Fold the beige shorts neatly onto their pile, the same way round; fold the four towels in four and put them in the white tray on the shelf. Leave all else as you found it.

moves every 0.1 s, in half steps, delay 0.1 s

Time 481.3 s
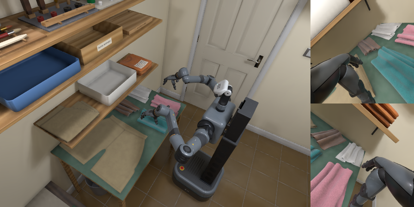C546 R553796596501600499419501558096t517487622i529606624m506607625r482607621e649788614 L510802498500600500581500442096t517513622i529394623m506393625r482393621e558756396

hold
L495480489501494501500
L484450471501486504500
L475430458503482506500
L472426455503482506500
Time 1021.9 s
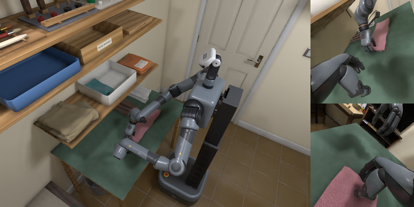C546 R474842481504600506448507415026t516516624i525564625m506554625r487555621e556757536 L461817427500600500528500404051t517487624i527420624m506420624r484420621e547753374

R501506501i500496500m500495500r500495499
Ri500496500
hold
Ri500496500r500499500
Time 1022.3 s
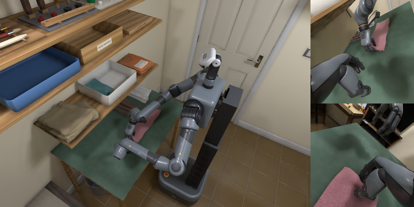C546 R474842481504600507448508415021t516516624i525559624m506549625r487549621e556757536 L461816427500600500528500404051t517487624i527420624m506420624r484420621e547753374

Ri500496500
Ri500496500
Ri500495500
Ri500495500
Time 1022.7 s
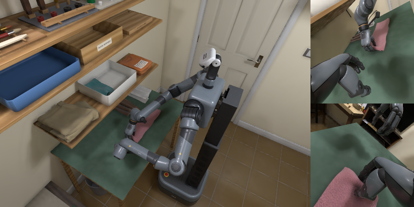C546 R474842481504600507448508415019t516516624i524555625m506548625r487548621e556757536 L461817427500600500528500404051t517487624i527420624m506420624r484420621e547753374

Ri500495500
Rt500511499i500498499
Rt501524496i499493497m500495498
Rt503536491i499487494m500492496
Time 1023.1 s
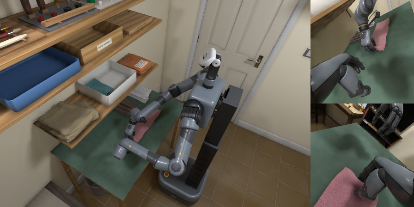C546 R474842481504600507448508415016t516516624i524550625m506548625r487548621e556757536 L461816427500600500528500404051t517487624i527420624m506420624r484420621e547753374

Rt504543486i499485492m500489494
Rt505540486i499486493
R499506499t505539485
Ri499483491
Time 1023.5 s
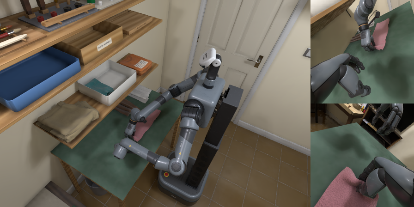C546 R474842481504600507448508415004t516526624i523546623m506548625r487548621e556757536 L462816427500600500528500404051t517487624i527420624m506420624r484420621e547753374

Rt505538485
R500504500
hold
hold
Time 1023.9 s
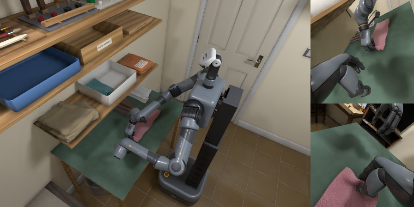C546 R474842481504600507448508415003t516527624i523547624m506548625r487548621e556757536 L461816427500600500528500404051t517487624i527420624m506420624r484420621e547753374

hold
hold
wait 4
R503484506496500501500e502498531
R505468511493500504500e505494561
